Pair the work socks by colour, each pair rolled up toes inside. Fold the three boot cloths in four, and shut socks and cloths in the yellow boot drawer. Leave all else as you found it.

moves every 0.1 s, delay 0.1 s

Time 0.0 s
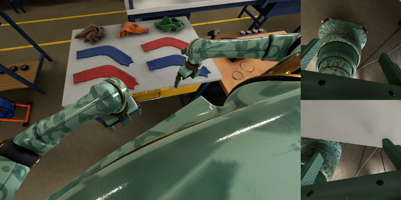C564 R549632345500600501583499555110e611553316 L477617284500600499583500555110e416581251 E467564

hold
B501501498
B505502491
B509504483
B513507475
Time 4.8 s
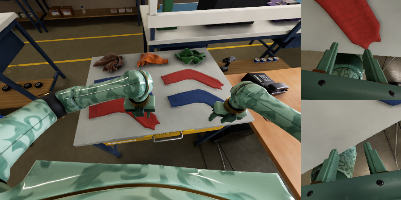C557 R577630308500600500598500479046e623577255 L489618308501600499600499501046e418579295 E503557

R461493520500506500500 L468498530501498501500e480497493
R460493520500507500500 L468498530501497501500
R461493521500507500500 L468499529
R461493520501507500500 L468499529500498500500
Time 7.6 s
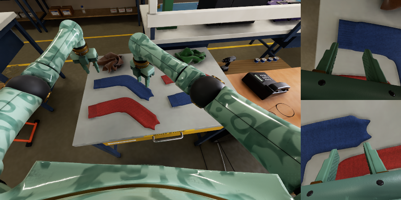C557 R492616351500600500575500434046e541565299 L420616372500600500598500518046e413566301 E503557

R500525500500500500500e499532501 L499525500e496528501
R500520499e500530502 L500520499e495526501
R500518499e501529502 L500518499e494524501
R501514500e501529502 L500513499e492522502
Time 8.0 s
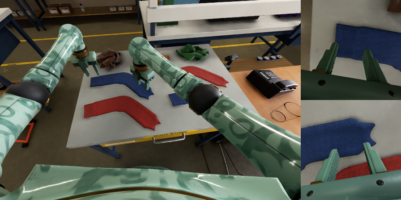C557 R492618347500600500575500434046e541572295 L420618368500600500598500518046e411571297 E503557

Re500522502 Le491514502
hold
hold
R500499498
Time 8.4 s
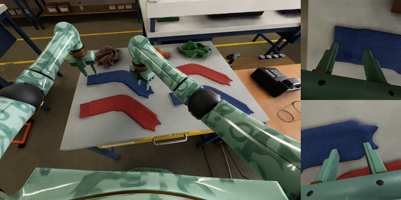C557 R492615345500600500575500434046e541572293 L420615365500600500598500518046e408569295 E503557

hold
hold
R501502500 L501502500
R502503499 L503503499
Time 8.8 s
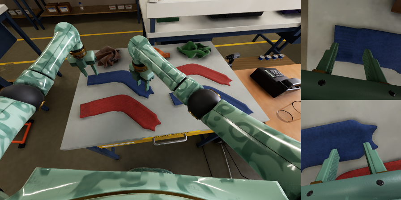C557 R492615345500600500575500434046e541572293 L420615366500600500598500518046e409569295 E503557

R502505499 L503504499
R502505500 L503504499501499500500
R502505500 L503504499
R501505499 L502504499
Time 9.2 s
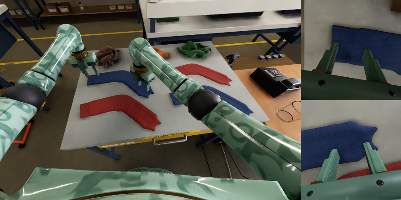C557 R493617345500600500575500434046e542573293 L421617366500600500598500518046e409570295 E503557

R501505499 L502505499
R501505500 L502505499
R501505500 L501505499
R500505499 L501505499
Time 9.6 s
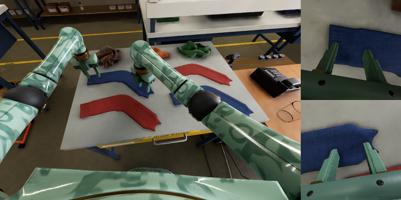C557 R493619345500600500575499434046e542573293 L422619365500600500598500519046e409571294 E503557

R500505499 L500506499
R500505499 L500506500
R500505500 L500505500
R500506500 L501504500
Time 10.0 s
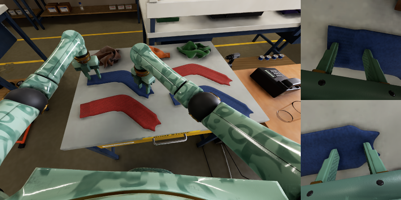C557 R493622345500600500575499434046e542574292 L422622365500600500598500519046e410572294 E503557

R500499499 L500499500
hold
R501500500 L500499500
hold
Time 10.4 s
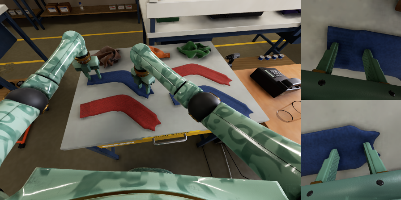C557 R493622345500600500575500434046e542574292 L422622365500600500598500519046e410572294 E503557

hold
R500500500
hold
R500501500 L501501500
L501502500
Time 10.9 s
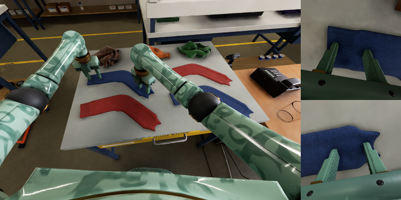C557 R493622345500600500575500434046e542574292 L422622365500600500598500519046e410572294 E503557

L500502500
R500502500 L500503500
hold
hold
hold
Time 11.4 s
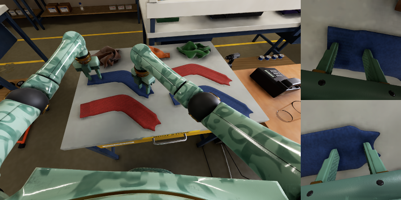C557 R493622345500600500575500434046e542574293 L422623366500600501598500519046e410572295 E503557

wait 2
R500502500500500500493 L500503499500500499493
hold
R501502499500500500493 L500503500500500500493
hold
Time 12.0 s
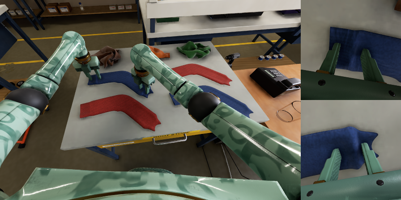C557 R493622345500600500575500434033e542574292 L422623366500600501598500519032e410572294 E503557

R501503500500500500493 L500502500499500500493
hold
R501502500500500500493 L500503499500500500493
hold
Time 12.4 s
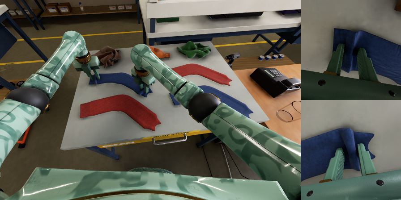C557 R493622345499600500575501434019e542575292 L422623366500600500598500519019e410572295 E503557

R501502500500500499493 L499503499500500500493
hold
R500503500500500500495 L499502500500500500495
hold
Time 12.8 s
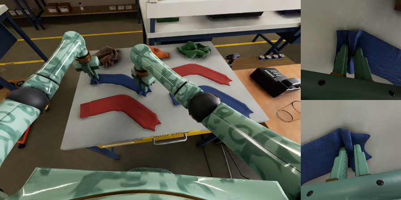C557 R493622345499600501575501434007e542575292 L422623366500600501598500519007e410572294 E503557

R501502499500500500497 L500503500500500500497
hold
hold
R501502500499500499500
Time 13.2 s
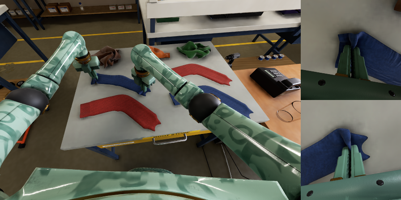C557 R493622345499600501575501434003e542575292 L422623366500600501598500519004e410572294 E503557

R501502500499500499497 L499502499499500500497
hold
R501503500
L500503499
R501502500
hold
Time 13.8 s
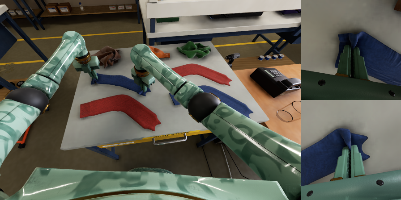C557 R493622345500600500575500434003e542574292 L422623366500600500598499519004e410572295 E503557

L499503500500500500500
hold
hold
hold
R501503500
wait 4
R498494501 L501494499
R495485502 L504484498
R492474502 L507473498
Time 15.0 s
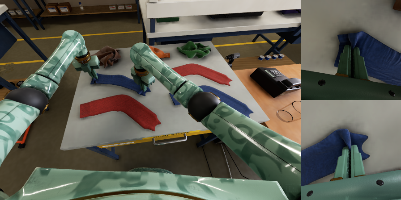C557 R492619345500600500575500434003e541573293 L423619365500600500598500519004e409571294 E503557

R493468500e496484507 L511467496500501500500
R497470499e503484509 L518470493
R504477498e510487509 L526477491499500500500
R512484495e520494508 L531484488
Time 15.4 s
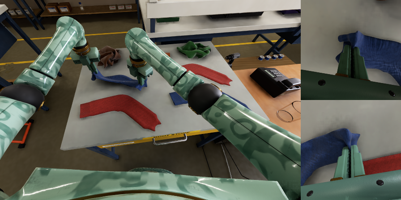C557 R490608346500600500575500434003e541568295 L429608363500600501598500518004e409569295 E503557

R520489491500499500500e530498509 L534487486499499500500
R526492488e538498508 L535491485
R530494487e543493508 L535493485
R533495485498499500500e547489507 L535494484
